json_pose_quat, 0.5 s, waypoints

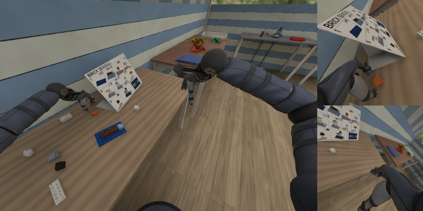R 548 -195 242, 0 0 -100, 100 0 0, 96, tips 15 -12 123, 21 106 124, 4 106 125, -13 107 122, -28 104 102. L 694 365 83, 0 0 -100, -99 15 0, 44, tips 15 -17 124, 24 -76 125, 7 -76 125, -10 -40 66, -21 -39 59. Base. Camera 133 -10 560, 74 -8 -67, -11 -99 0
{"right": {"position": [0.548, -0.195, 0.242], "rotation": [0.000, -0.707, -0.707, 0.000], "gripper": 0.096, "thumb": [0.015, -0.012, 0.123], "index": [0.021, 0.106, 0.124], "middle": [0.004, 0.106, 0.125], "ring": [-0.013, 0.107, 0.122], "little": [-0.028, 0.104, 0.102]}, "left": {"position": [0.694, 0.365, 0.083], "rotation": [0.000, -0.654, 0.757, 0.002], "gripper": 0.044, "thumb": [0.015, -0.017, 0.124], "index": [0.024, -0.076, 0.125], "middle": [0.007, -0.076, 0.125], "ring": [-0.010, -0.040, 0.066], "little": [-0.021, -0.039, 0.059]}, "base": [0.000, 0.000, 0.000]}

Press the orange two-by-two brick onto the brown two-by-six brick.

{"right": {"position": [0.547, -0.196, 0.242]}, "left": {"position": [0.712, 0.369, 0.063], "rotation": [0.000, -0.736, 0.677, -0.002], "index": [0.023, -0.077, 0.125], "middle": [0.007, -0.077, 0.125]}, "base": [0.000, 0.000, -0.001]}
